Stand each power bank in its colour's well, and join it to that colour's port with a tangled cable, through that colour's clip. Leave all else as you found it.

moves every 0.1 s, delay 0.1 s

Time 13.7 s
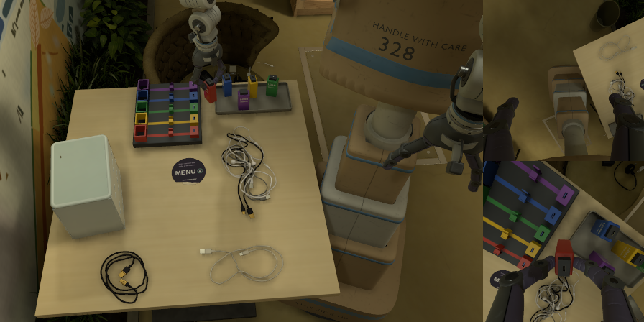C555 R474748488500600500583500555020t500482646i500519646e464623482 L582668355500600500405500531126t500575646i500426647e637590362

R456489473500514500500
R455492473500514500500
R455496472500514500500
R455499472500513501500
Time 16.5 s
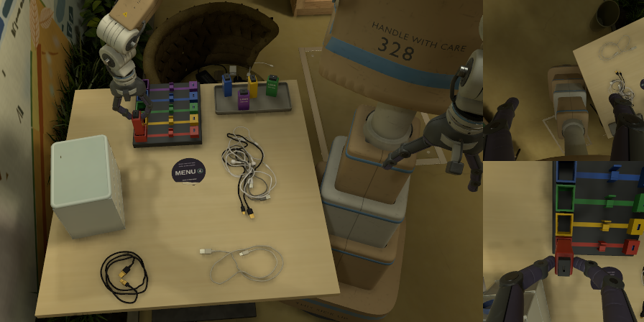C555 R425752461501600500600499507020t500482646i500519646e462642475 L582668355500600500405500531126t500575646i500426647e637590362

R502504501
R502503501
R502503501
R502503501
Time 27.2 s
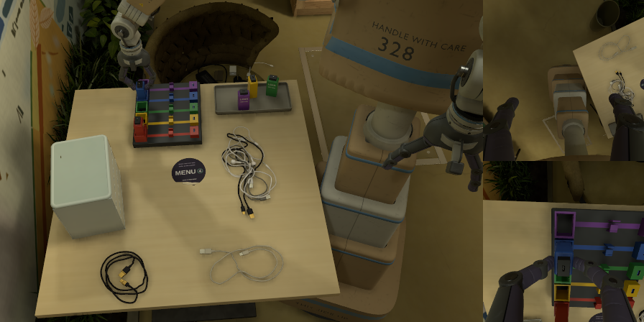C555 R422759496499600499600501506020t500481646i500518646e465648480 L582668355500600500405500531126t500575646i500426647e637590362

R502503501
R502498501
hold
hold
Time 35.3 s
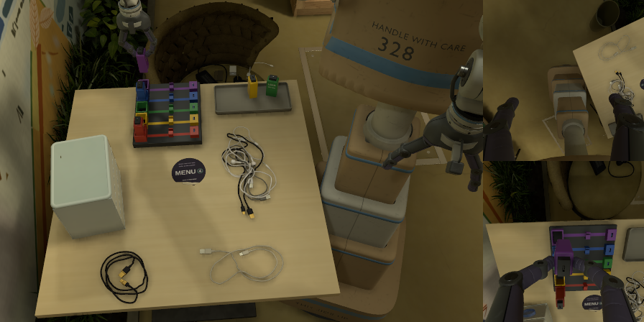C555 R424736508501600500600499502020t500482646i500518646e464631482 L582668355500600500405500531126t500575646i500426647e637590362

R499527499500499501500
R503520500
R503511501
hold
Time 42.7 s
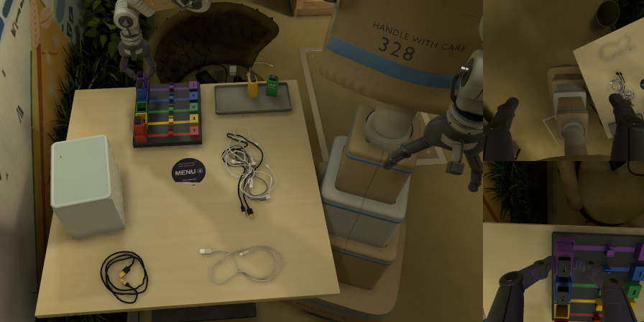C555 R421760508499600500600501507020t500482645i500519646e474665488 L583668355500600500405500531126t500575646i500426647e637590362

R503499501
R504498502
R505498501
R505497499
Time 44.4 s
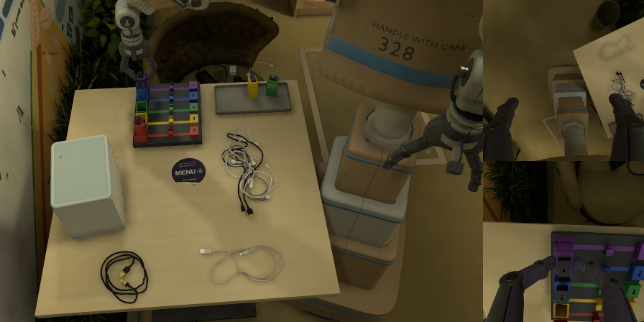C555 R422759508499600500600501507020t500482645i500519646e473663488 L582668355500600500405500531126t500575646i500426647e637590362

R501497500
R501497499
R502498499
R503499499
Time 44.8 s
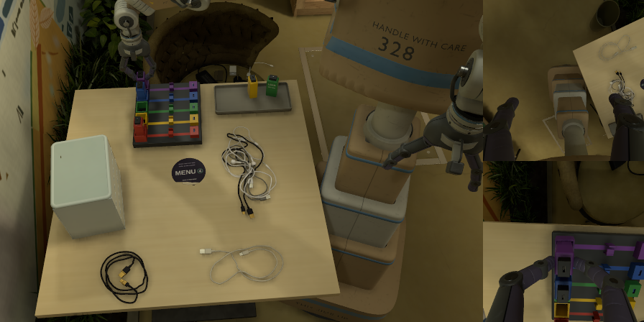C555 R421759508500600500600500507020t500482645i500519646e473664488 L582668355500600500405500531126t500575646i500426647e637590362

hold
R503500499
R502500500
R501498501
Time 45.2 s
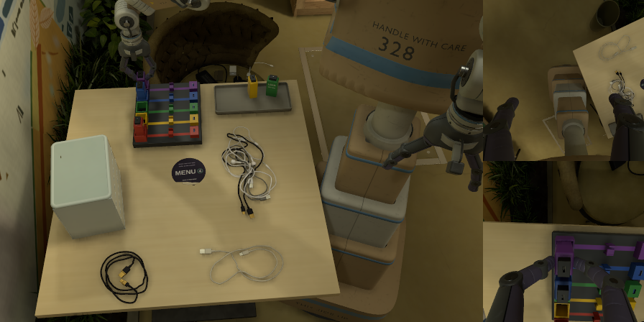C555 R421759508499600500600501507020t500482645i500519646e473664488 L582668355500600500405500531126t500575646i500426647e637590362

R502498500
R503499499
hold
R503500499
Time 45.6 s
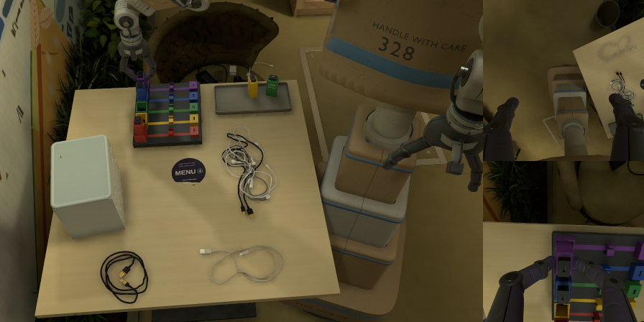C555 R421759508499600500600501507020t500482645i500519646e473664488 L582668355500600500405500531126t500575646i500426647e637590362

R503500500
R503500500
R502500501
R502499502
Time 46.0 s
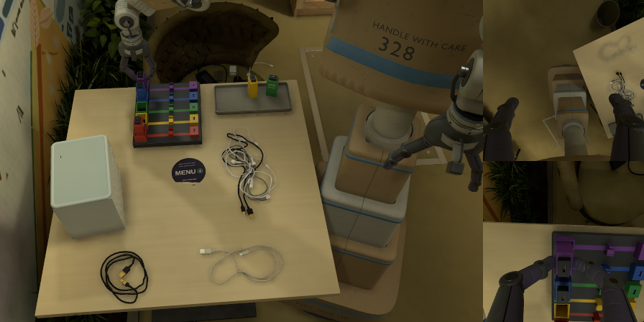C555 R421760508499600500600501507020t500482645i500519646e474664488 L583668355500600500405500531126t500575646i500426647e637590362

R503499500
hold
hold
hold
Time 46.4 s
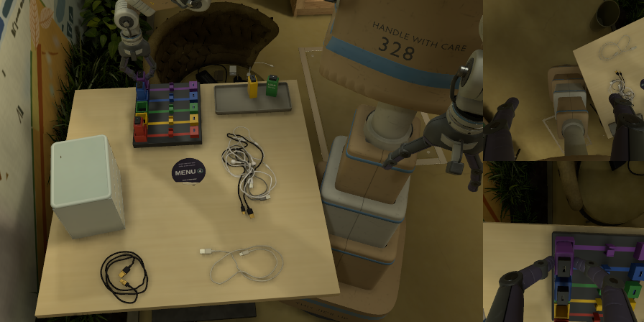C555 R421760508499600500600501507020t500482645i500519646e474664488 L582668355500600500405500531126t500575646i500426647e637590362

R503500500
R503499501
R503498501
hold
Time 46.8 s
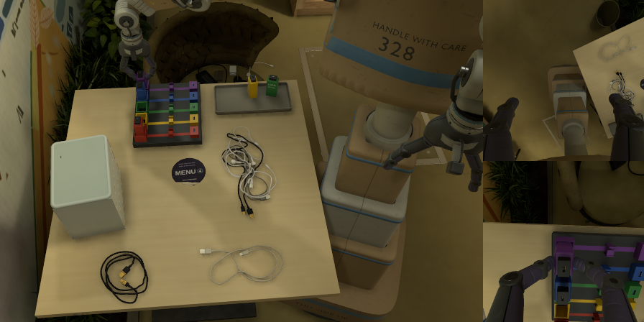C555 R421759508499600500600501507020t500482645i500519646e474664488 L582668355500600500405500531126t500575646i500426647e637590362

hold
R503499500
R503500500
hold
R503499502
R504498501
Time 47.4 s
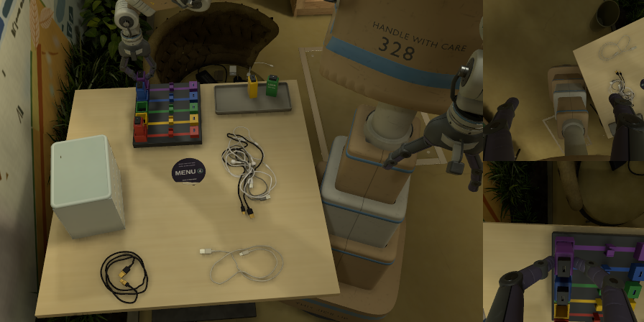C555 R421760508499600500600501507020t500482645i500519646e474664488 L583668355500600500405500531126t500575646i500426647e637590362

R504499500
hold
R504500500
hold
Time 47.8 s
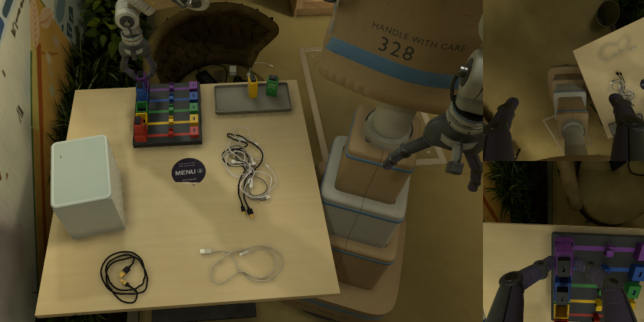C555 R421760508499600500600501507020t500482645i500519646e474664488 L582668355500600500405500531126t500575646i500426647e637590362

hold
R504499500
R505498501
R505498500
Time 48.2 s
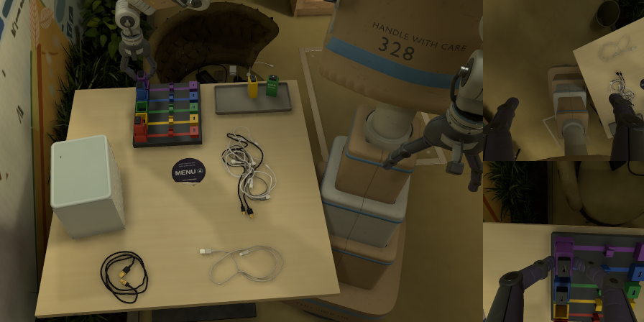C555 R422759508499600500600501507020t500482645i500519646e473664488 L582668355500600500405500531126t500575646i500426647e637590362

R505497499
R504497499
hold
R503496498
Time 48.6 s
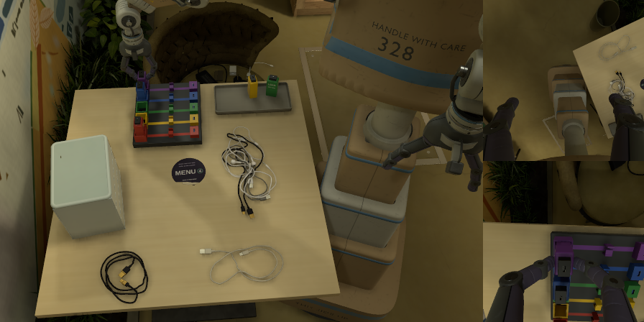C555 R422759508499600500600501507020t500482645i500519646e473662488 L582668355500600500405500531126t500575646i500426647e637590362

R502497497
R502499498
hold
R503500500
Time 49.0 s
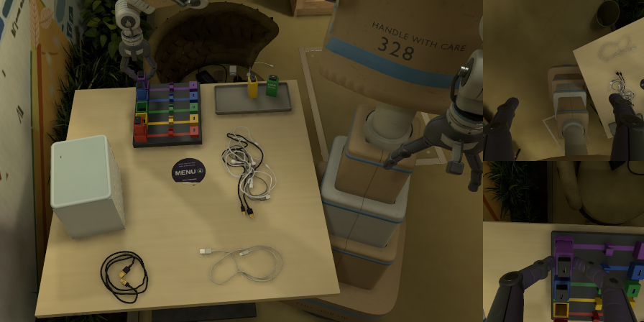C555 R422759508499600500600501507020t500482645i500519646e473662488 L582668355500600500405500531126t500575646i500426647e637590362

hold
hold
R502499499
R502497498
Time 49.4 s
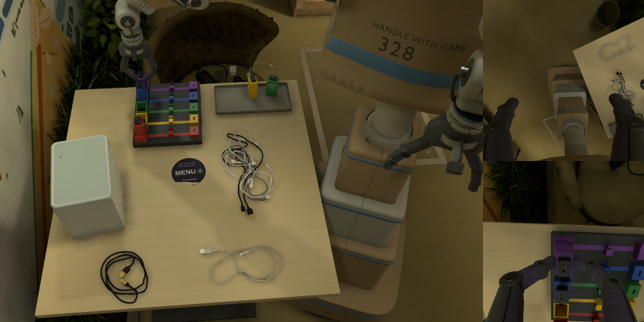C555 R422759508499600500600501507020t500482645i500519646e473663488 L582668355500600500405500531126t500575646i500426647e637590362

R502498499
R501498499
R500496500
R500497500
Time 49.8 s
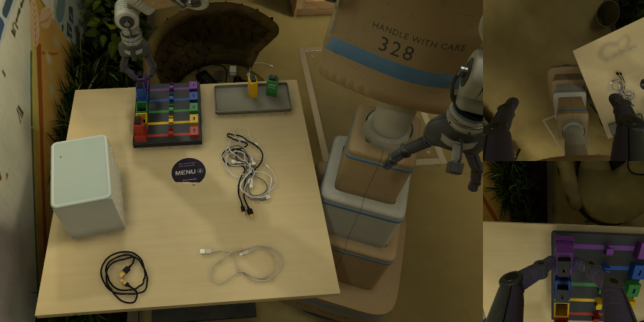C555 R421759507499600500600501507020t500482645i500519646e473663488 L582668355500600500405500531126t500575646i500426647e637590362

R501497501500500501500
R501496502
hold
R501498501
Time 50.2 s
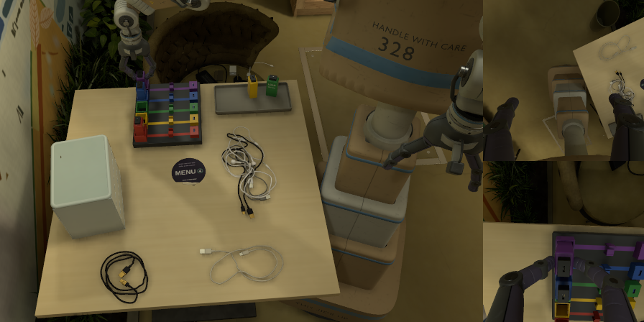C555 R421759508499600500600501507020t500482645i500519646e473664488 L582668355500600500405500531126t500575646i500426647e637590362

R501500500
R502500500
R502500500
hold
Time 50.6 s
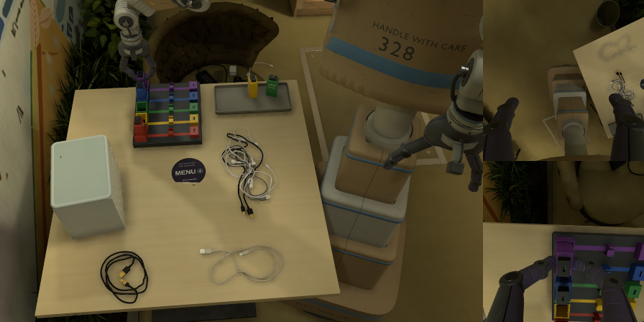C555 R421759508499600500600501507020t500482645i500519646e474665488 L583668355500600500405500531126t500575646i500426647e637590362

R502501500
hold
R503500500
hold
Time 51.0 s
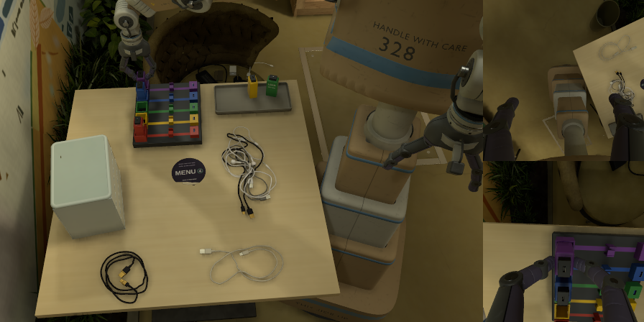C555 R421760508499600500600501507020t500482645i500519646e474665488 L583668355500600500405500531126t500575646i500426647e637590362

hold
hold
R503499501
hold
hold
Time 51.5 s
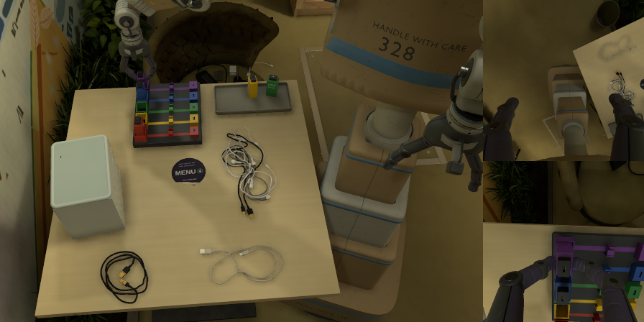C555 R421760508499600500600501507020t500482645i500519646e474665488 L582668355500600500405500531126t500575646i500426647e637590362

R502500500
R502499501
R503498501
R503498501
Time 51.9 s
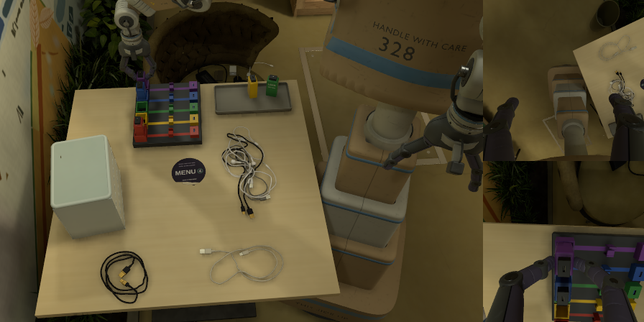C555 R421760508499600500600501507020t500482645i500519646e474665488 L583668355500600500405500531126t500575646i500426647e637590362

R503497501
R503497500
R503497499
R503496499500500500500
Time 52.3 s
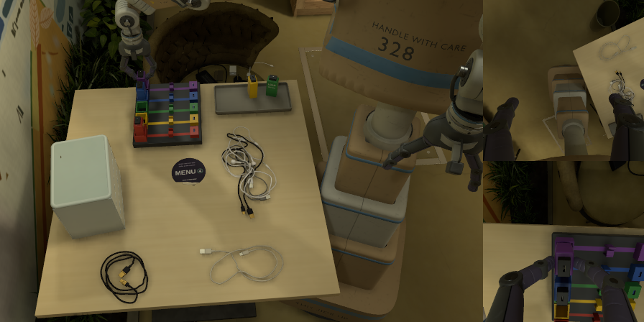C555 R421759508499600500600501506020t500482645i500519646e473664488 L582668355500600500405500531126t500575646i500426647e637590362

hold
R503498499
R503499499
R502500500
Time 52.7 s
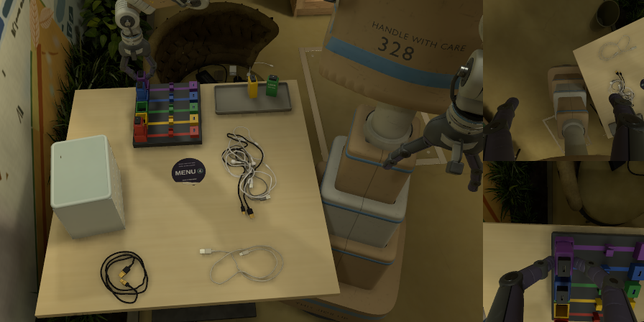C555 R422759508499600500600501506020t500482645i500519646e473663488 L582668355500600500405500531126t500575646i500426647e637590362

R502500500
R503500500
hold
R503499501
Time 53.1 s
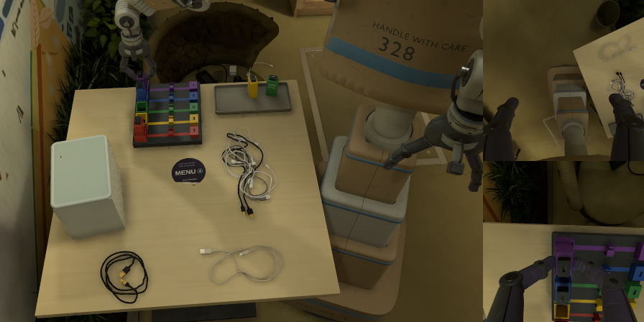C555 R421760508499600500600501506020t500482645i500519646e474664488 L583668355500600500405500531126t500575646i500426647e637590362

R503498500
R503498500
R503497501
R503497500
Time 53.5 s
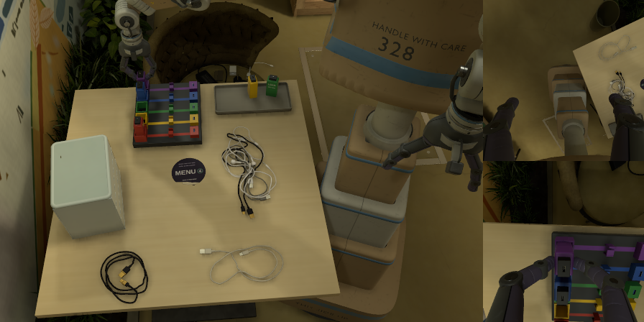C555 R421760508499600500600501506020t500482645i500519646e473664488 L582668355500600500405500531126t500575646i500426647e637590362

hold
R502496499
hold
R503498500
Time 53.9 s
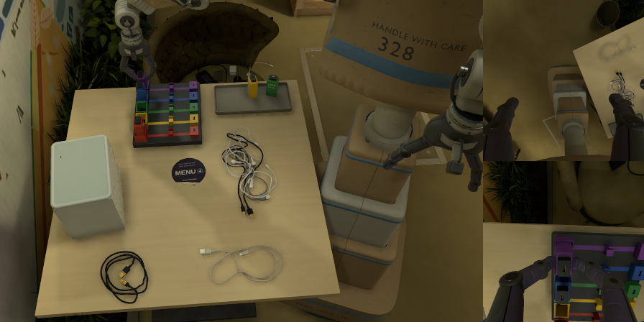C555 R421759508499600500600501506020t500482645i500519646e473663488 L582668355500600500405500531126t500575646i500426647e637590362

R503500500
R502500500
R503500500
hold
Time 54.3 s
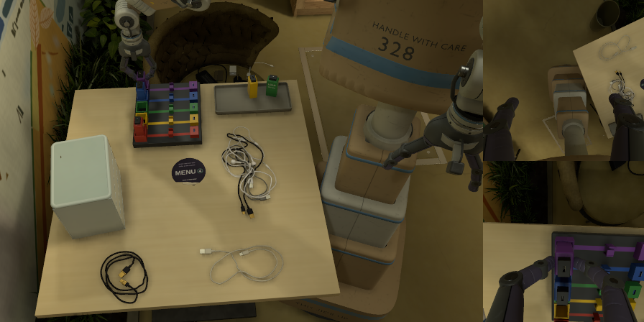C555 R421760508499600500600501507020t500482645i500519646e474664488 L583668355500600500405500531126t500575646i500426647e637590362

R502499500
R502498500
hold
R503498500
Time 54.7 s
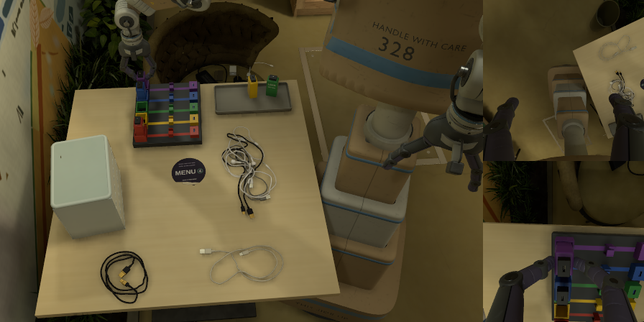C555 R421760508499600500600501507020t500482645i500519646e474664488 L582668355500600500405500531126t500575646i500426647e637590362

R502497500
hold
R502496501
R503496501
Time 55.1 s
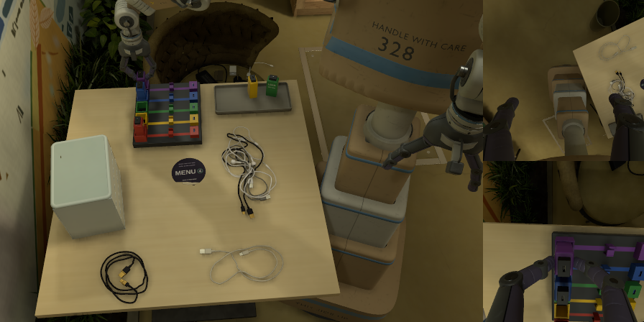C555 R421759508499600500600501506020t500482645i500519646e473664488 L582668355500600500405500531126t500575646i500426647e637590362

R503498500
hold
R502499500
R502500500
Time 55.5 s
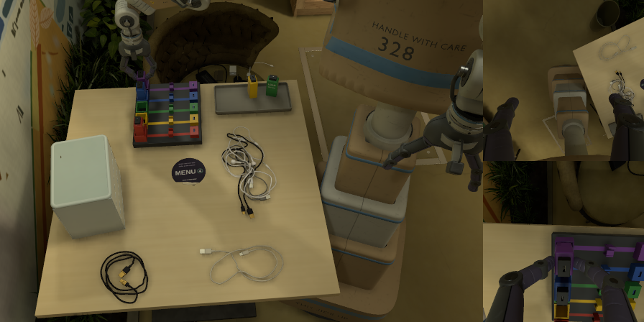C555 R421759508499600500600501506020t500482645i500519646e473664488 L582668355500600500405500531126t500575646i500426647e637590362

R503501500
R503500500
R503499500
R503498500
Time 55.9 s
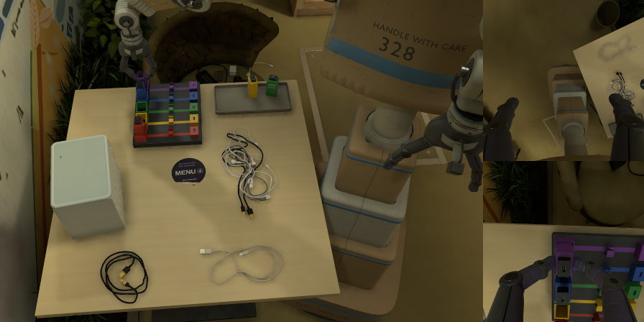C555 R421760508499600500600501507020t500482645i500519646e474665488 L582668355500600500405500531126t500575646i500426647e637590362

hold
R504498500
R504497500
hold
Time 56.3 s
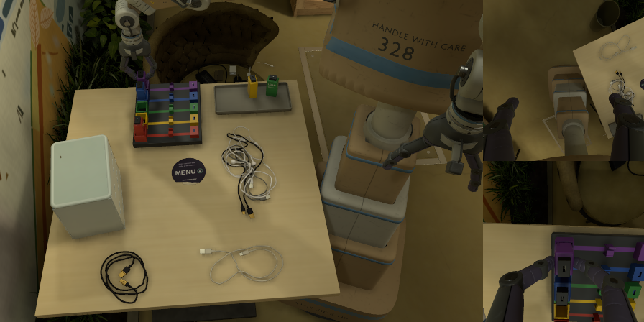C555 R421759508499600500600501506020t500482645i500519646e473664488 L582668355500600500405500531126t500575646i500426647e637590362

R503496499
hold
R502498499
R503500500
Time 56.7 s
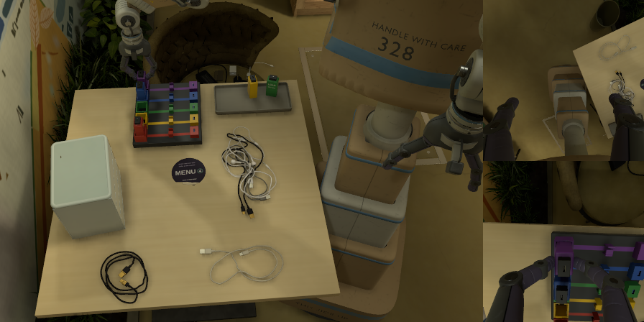C555 R422759508499600500600501506020t500482645i500519646e473663488 L582668355500600500405500531126t500575646i500426647e637590362

R503500500
R503500500
hold
hold
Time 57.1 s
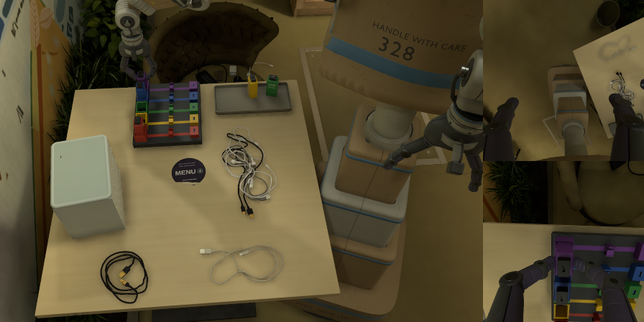C555 R421760508499600500600501506020t500482645i500519646e473664488 L583668355500600500405500531126t500575646i500426647e637590362

R502498500t500509497i500485495
Rt500502499i500497499
Rt500498500i500502500
Rt500496500i500503500
Rt500492500i500507500
Rt500487500i500513500
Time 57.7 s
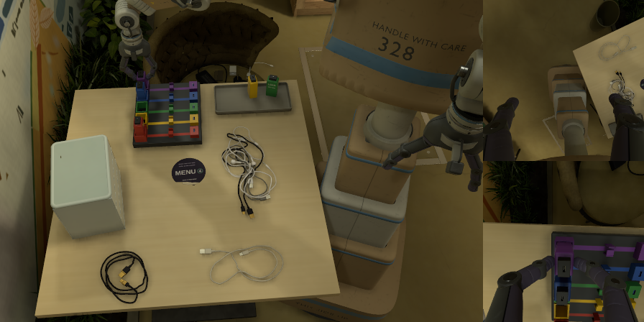C555 R421760508499600500600501506024t500480646i500521646e474664488 L582668355500600500405500531126t500575646i500426647e637590362

Rt500490500i500510500
Ri500506500
hold
hold
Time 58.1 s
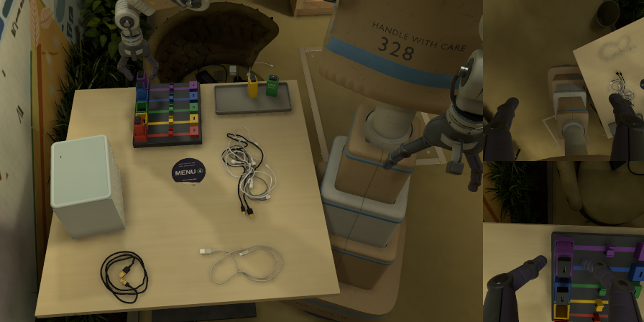C555 R421760508499600500600501506048t500467646i500532646e474664488 L582668355500600500405500531126t500575646i500426647e637590362

hold
R503498500
R503497500
R503493500
R503485499
R505477498
R507473497499501499500
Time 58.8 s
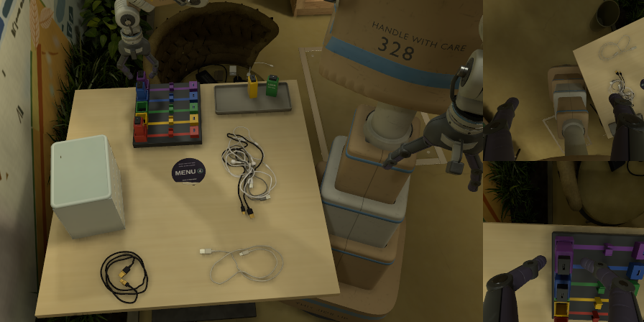C555 R421758508499600500600501507048t500467646i500532646e472660488 L582668355500600500405500531126t500575646i500426647e637590362

R510478497499503499500
R505481502501505502500e487471483
R503483507502507503500e491461493
R516487505501507500500e497457507
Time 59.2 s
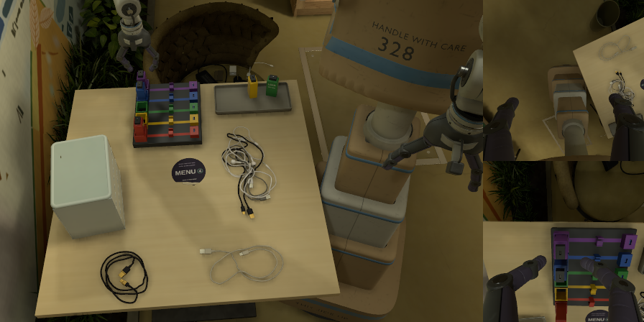C555 R423750507499600499600501504048t500467646i500532646e465648482 L582668355500600500405500531126t500575646i500426647e637590362

R525491498499505497500e501466512
R531492498499511498500e506470514
R542493500500519499500e507471514
R552494500500525499500e509473515
